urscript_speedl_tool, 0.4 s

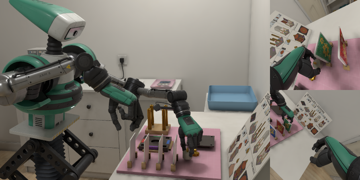R -42 321 884, 0 100 0, 100 0 1, 24, tips 15 27 124, 23 66 125, 6 66 125, -10 40 66, -22 39 60. L 181 535 1154, -1 100 0, -39 -1 92, 19, tips 15 -23 124, 16 -70 125, 7 -44 69, -10 -40 61, -21 -40 55. Base. Camera 585, -1 24 97, 100 4 0

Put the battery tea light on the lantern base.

speedl(in_tool([0.000, 0.000, 0.000, 0.00, 0.00, 0.00]), a=5) # right
rq_move(191) # right
set_thumb([0.000, 0.000, 0.000]) # right
set_index([0.000, 0.000, 0.000]) # right
set_middle([0.000, 0.000, 0.000]) # right
set_ring([0.000, 0.000, 0.000]) # right
set_little([0.000, 0.000, 0.000]) # right
speedl(in_tool([0.042, 0.170, -0.062, -0.02, 0.02, -0.43]), a=5) # left
rq_move(243) # left
set_thumb([0.000, 0.000, 0.000]) # left
set_index([0.000, 0.000, 0.000]) # left
set_middle([0.000, 0.000, -0.008]) # left
set_ring([0.000, -0.003, -0.006]) # left
set_little([-0.002, 0.001, -0.005]) # left
set_base([0.000, 0.000, 0.000])
